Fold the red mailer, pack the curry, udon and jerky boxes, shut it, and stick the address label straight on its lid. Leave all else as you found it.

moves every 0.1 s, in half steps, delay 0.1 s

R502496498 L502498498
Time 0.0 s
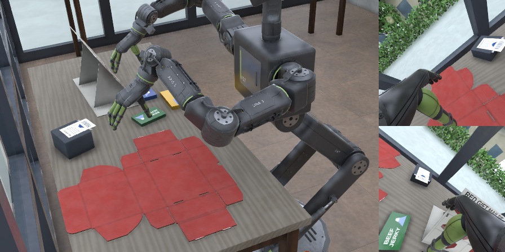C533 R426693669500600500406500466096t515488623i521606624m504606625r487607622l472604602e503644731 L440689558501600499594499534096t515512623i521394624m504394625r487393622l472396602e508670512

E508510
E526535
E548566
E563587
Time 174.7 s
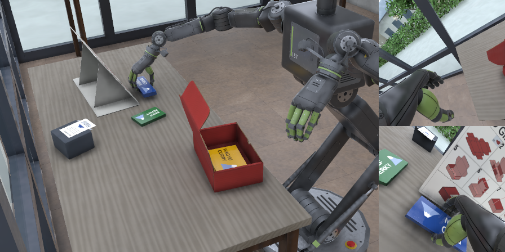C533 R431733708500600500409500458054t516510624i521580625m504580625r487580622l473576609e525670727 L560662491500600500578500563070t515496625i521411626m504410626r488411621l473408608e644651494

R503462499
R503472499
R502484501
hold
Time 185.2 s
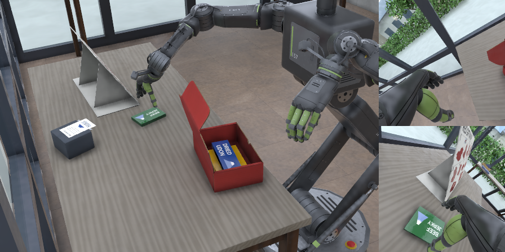C533 R441722652500600500439500579096t515490623i521602625m504604625r488605621l472603603e502655692 L560662491500600500578500563070t515496625i521411626m504410626r488411621l473408608e644651494

R498520499
R494540498
R493550495
R493548495500502500500
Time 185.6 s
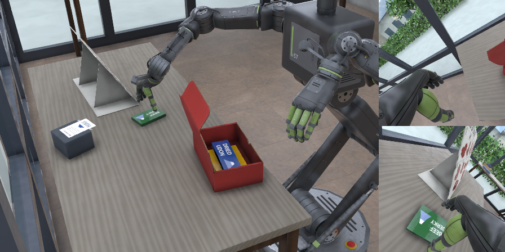C533 R440728652500600500439500579096t515490623i521602625m504604625r488605621l472603603e502657690 L560662491500600500578500563070t515496625i521411626m504410626r488411621l473408608e644651494

R496546498
R500540500
R501530503
R501520503
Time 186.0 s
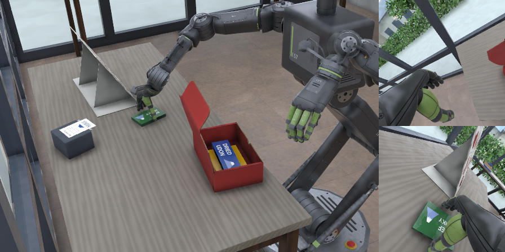C533 R439738651500600500439500580096t515490623i521602625m504604625r488605621l472603603e502663687 L560662491500600500578500563070t515496625i521411626m504410626r488411621l473408608e644651494

R502508501
hold
hold
R501498503
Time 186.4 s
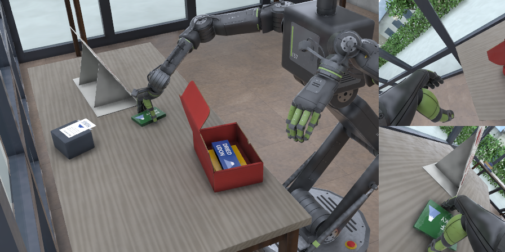C533 R439740651500600500439500580096t515490623i521602625m504604625r488605621l472603603e502665686 L560662491500600500578500563070t515496625i521411626m504410626r488411621l473408608e644651494

hold
hold
R500498504
hold
hold
R501498503
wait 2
Rt500508501i500497500m500495500r500494500l500496502
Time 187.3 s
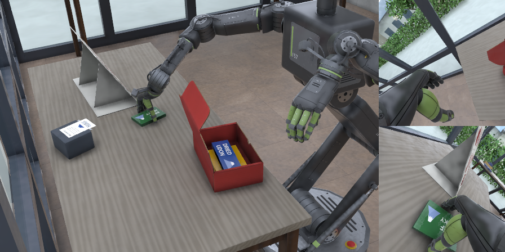C533 R439740651500600500439500580096t515490623i521602625m504604625r488605621l472603603e502665686 L560662491500600500578500563070t515496625i521411626m504410626r488411621l473408608e644651494

Ri500497500
Rt500507501m500495500r500495500
Rt500505500m500495500r500494500l500502499
Ri500504498m500495500r500494500
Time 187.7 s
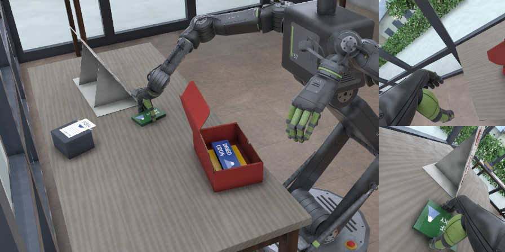C533 R439740651500600500439500580084t515498625i521595627m504598625r488598621l472599605e502665686 L560662491500600500578500563070t515496625i521411626m504410626r488411621l473408608e644651494

Rt500503500i500507498m500495500r500494500l500506497
Rt500498500i500508498m500495500r500494500
Rm500495500r500499500
Rm500495500
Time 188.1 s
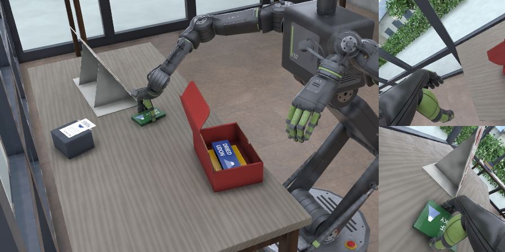C533 R439740651500600500439500580083t515498624i521601626m504592625r488591621l472605602e502665686 L560662491500600500578500563070t515496625i521411626m504410626r488411621l473408608e644651494

Rm500495500
Rt500506501i500499501m500499500l499499500
Rt500513501i500495501r500499500
Rt500517501i500493502m500498500l500498501
Rt500513501m500495500l500498501
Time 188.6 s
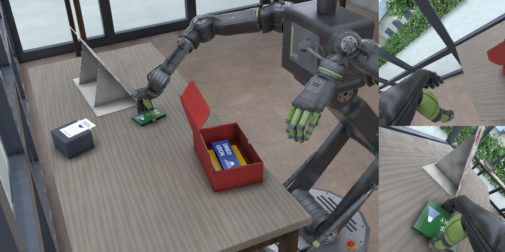C533 R439740651500600500439500580081t515500625i521601626m504591625r488592621l472602604e502665686 L560662491500600500578500563070t515496625i521411626m504410626r488411621l473408608e644651494

Rt499511500i500496501m500491499r500496501l500498501
Rl499498501
R501496503m501490499l499498501
R501492503t499512500r500497500l499498501
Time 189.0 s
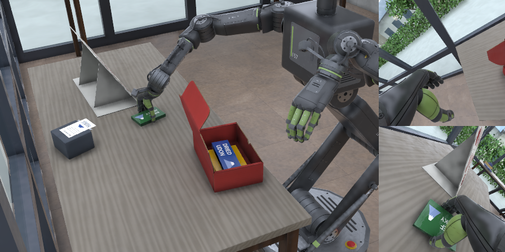C533 R439740651500600500439500580076t516502625i521595627m503592625r487592622l473596607e502665686 L560662491500600500578500563070t515496625i521411626m504410626r488411621l473408608e644651494

R502484501t498512500i500499500r500498500l500499501e499486502
R502476501l500499501
R499470502
R501466503
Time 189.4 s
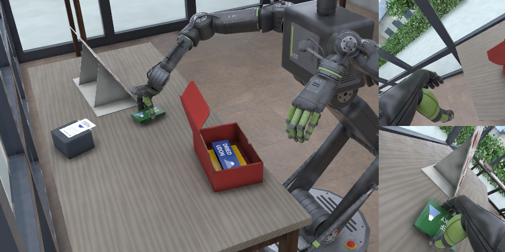C533 R439736651500600500439500580076t516502625i521594627m504592625r487592622l472594608e502663687 L560662491500600500577500563070t515496625i521411626m504410626r488411621l473408608e644651494

R501462503l500498501
R501462503
R500472500 L501498503
hold
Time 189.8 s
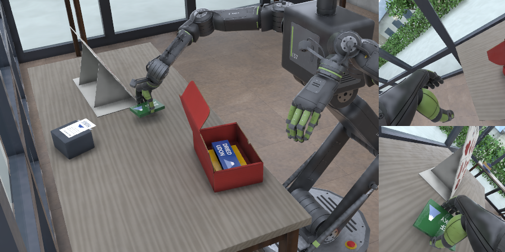C533 R439729652500600500439500580076t516502625i521594627m504592625r487592622l473591609e502659689 L560662491500600500578500563070t515496625i521411626m504410626r488411621l473408608e644651494

hold
hold
hold
R522474500
R547452495
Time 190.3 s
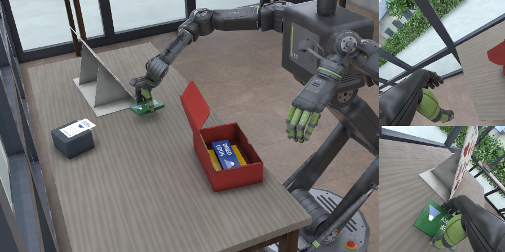C533 R439728651500600500439500580076t516502625i521594627m504592625r487592622l473591609e502659689 L560662491500600500578500563070t515496625i521411626m504410626r488411621l473408608e644651494

R582446490e508468538
R609456486e512470535
R623460483
R626464482501498498500
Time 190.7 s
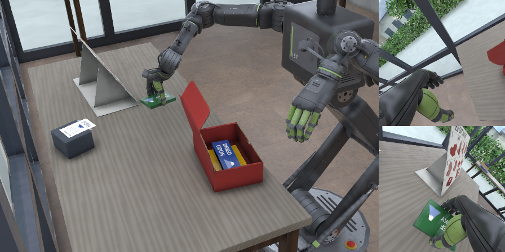C533 R455719649499600500439500579076t516502625i521594627m504592625r487592622l473591609e504653696 L560662491500600500578500563070t515496625i521411626m504410626r488411621l473408608e644651494

R625466479501484498500
R623466472499470497500t497512500r501498500l500501500e505466509
R618468453499460497500e497448481
R611472435499454497500e489448452
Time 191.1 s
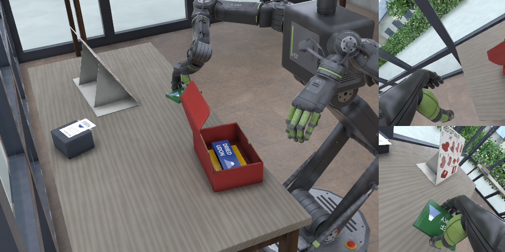C533 R481711644499600500431499572076t515502625i521594627m504592625r488592622l473591609e505649700 L560662491500600500578500563070t515496625i521411626m504410626r488411621l473408608e644651494

R597478416501452498500e482454426
R587482403501452498500e484452401
R577488400501452498500e490464392
R573490396499452497500e496478393
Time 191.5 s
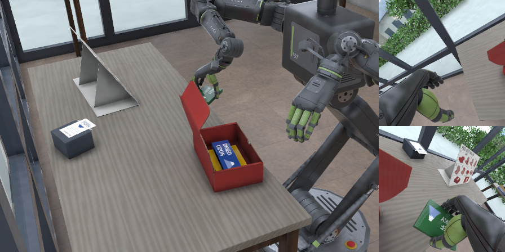C533 R502707627499600500410499544076t514502625i521594627m504592625r488592622l473590609e502638685 L560662491500600500577500563070t515496625i521411626m504410626r488411621l473408608e644651494

R558496388499452497500
R544502382498454499500t500512501m500491500
R532508379498452499500
R524512376498452499500
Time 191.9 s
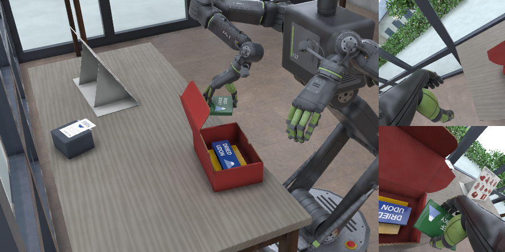C533 R515706603499600500401499510076t514502625i521594627m504592625r488592622l473590609e502636662 L560662490500600500578500563070t515496625i521411626m504410626r488411621l473408608e644652494

R521514375498458499500
R519514378497466501500
R516514403497480501500
R510514433
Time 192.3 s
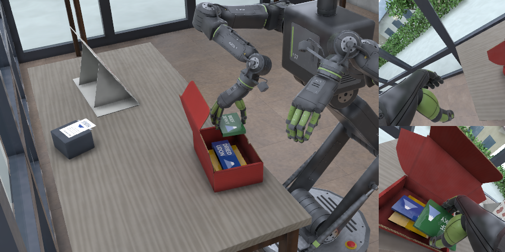C533 R520710576500600501402500479076t515502625i521594627m504592625r488592622l473590609e506640644 L560662490500600500578500563070t515496625i521411626m504410626r488411621l473408608e644652494

R503508467
R501502492
hold
hold
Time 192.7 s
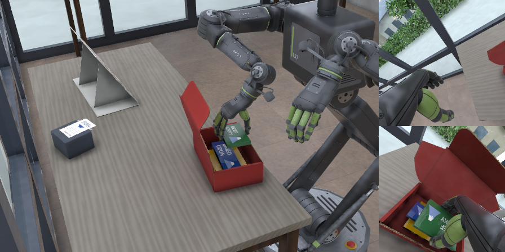C533 R521712566500600500403500476076t515502625i521594627m504592625r488592622l473590609e508643637 L560662490500600500578500563070t515496625i521411626m504410626r488411621l473408608e643652494

R483504500
R469514496
R471526497e497512503
R483536500e498516499
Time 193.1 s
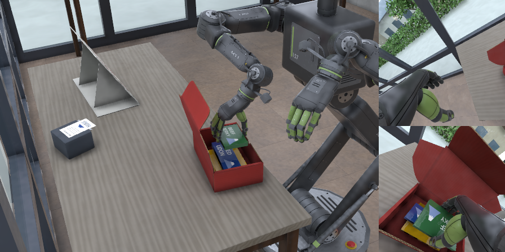C533 R518713566500600500403500477076t515502625i521594627m504592625r488592622l473590609e508644637 L560662490500600500578500563070t515496625i521411626m504410626r488411621l473408608e644652494

R491536501e499522497
R495534502e500524496
R497532501e502520494 Le502500501
R497530501497500501500e503518493
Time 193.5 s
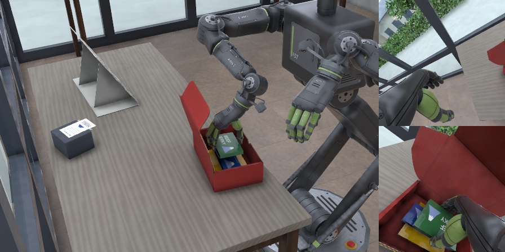C533 R515721565500600500403500477076t515502625i521594627m504592625r488592622l473590609e508649637 L560662490500600500578500563070t515496625i521411626m504410626r488411621l473408608e644651494

R501530503
R501522503
R500518504
R501510503
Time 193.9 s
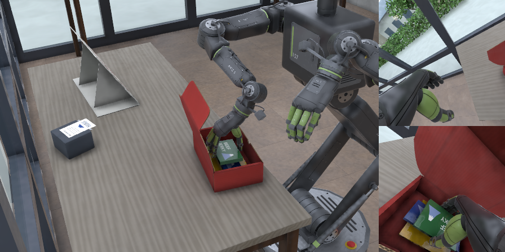C533 R515728565500600499403500476076t515502625i521594627m504592625r488592622l473590609e508653636 L560662490500600500577500563070t515496625i521411626m504410626r488411621l473408608e644651494

R501504503500500500500
hold
hold
hold
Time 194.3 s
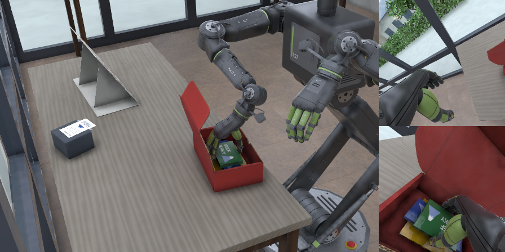C533 R515730565500600499403500476076t515502625i521594627m504592626r488592622l473591609e508654636 L560662490500600500578500563070t515496625i521411626m504410626r488411621l473408608e644651494

Rt500506500m500496500r500499500l500501500
Rt499500500m500499500r500499500l500501500
Rt500498500i500502500m500502500r500502500l500502499
Rt500496500i500504499m500504500r500505500l500503499
Rt500494500i500506499m500510500r500509500l499510496
Rt500493500r500508500
Rl499507497
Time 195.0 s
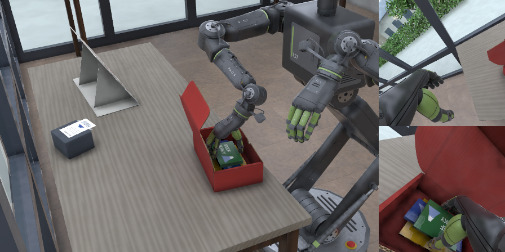C533 R515730565500600499403500476085t515497625i521596627m504597626r488598622l473594607e508654636 L560662490500600500578500563070t515496625i521411626m504410626r488411621l473408608e644651494

Ri500504499
R502490501t500499500l500502499
R502478501502500501500
R502458501
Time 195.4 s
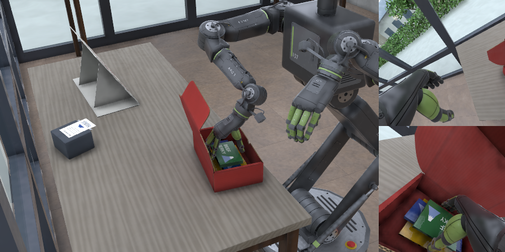C533 R515729565500600499403500477095t515492624i521601626m504603626r488602622l472601604e508654636 L560662490500600500578500563070t515496625i521411626m504410626r488411621l473408608e644651494

R506436502e501458503
R519424506
R539428511501500498500
R539446511
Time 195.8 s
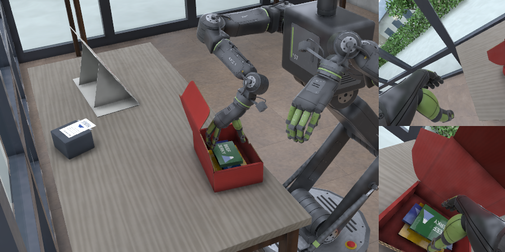C533 R516717565499600500403499476096t515492624i521602626m504603626r488602622l472602604e508646637 L560662491500600500578500563070t515496625i521411626m504410626r488411621l473408608e643652494

R523474507
hold
hold
hold
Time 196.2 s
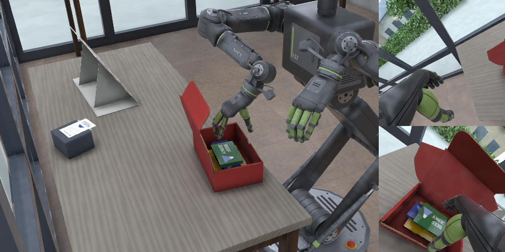C533 R522711566500600500403500476096t515492624i521602626m504603626r488602622l472602604e509642637 L560662491500600500578500563070t515496625i521411626m504410626r488411621l473408608e643652494

hold
Re501496498 Le507492503
R501488503e501486498 L501488503e506484502
R501472503e501474498 L501472503e504470502
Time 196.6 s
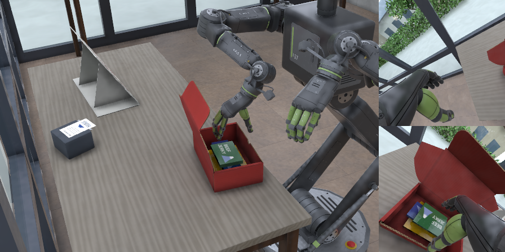C533 R522711566500600500403500476096t515492624i521602626m504603626r488602622l472602604e509642637 L560662491500600500578500563070t515496625i521411626m504410626r488411621l473408608e643652494

R499458502e501462498 L500456504e500462500
R498446504e500454500 L500444504e494458498
R500448504e501454498 L501446503e494460498
R503454503e502456496 L501454503e500458500
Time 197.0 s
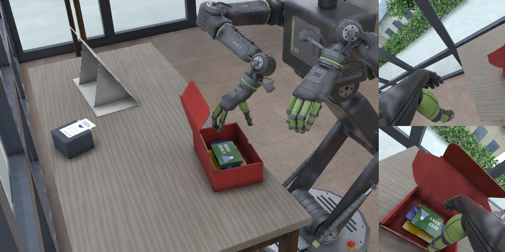C533 R521703566500600500403500476096t515492624i521602626m504603626r488602622l472602604e508634637 L560654491500600500577500563070t515496625i521411626m504410626r488411621l473408608e643645494

R502456501e502458496 L501456503e504456502
R502460501e502460496 L501458503e507454503
R501470503e502466496 L500468504e514454503
L502484505
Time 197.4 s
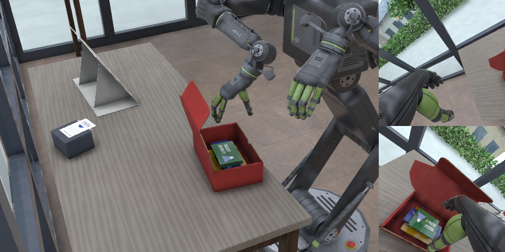C533 R522693566500600500403500476096t515492624i521602626m504603626r488602622l472602604e509625637 L560644490500600500577500563070t515496625i521411626m504410626r488411621l473408608e642635494

R501496503
R503498503
hold
hold
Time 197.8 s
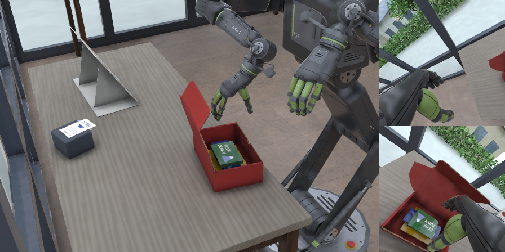C533 R522692566500600500403500476096t515492624i521602626m504603626r488602622l472602604e509623636 L560643491500600500578500563070t515496625i521411626m504410626r488411621l473408608e644632494

hold
B499507496
B498518489
B497530481
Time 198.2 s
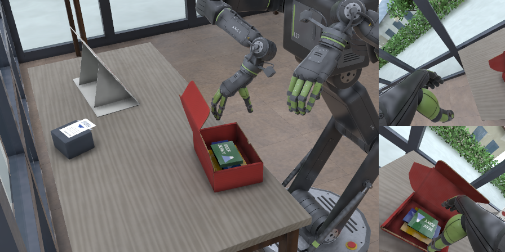C533 R522691566500600500403500477096t515492624i521602626m504603626r488602622l472602604e509623636 L559642490500600500578500562070t515496625i521411626m504410626r488411621l473408608e644632493

B495540476
B494546473
B495547472
B496543474
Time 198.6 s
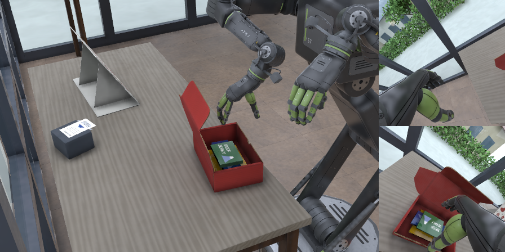C533 R527691556500600500401500484096t515492624i521602626m504603626r488602622l472602604e518623628 L559643477500600500582500557070t515496625i521411626m504410626r488411621l473408608e643632477

B496536478
B497526484
B498513492
hold
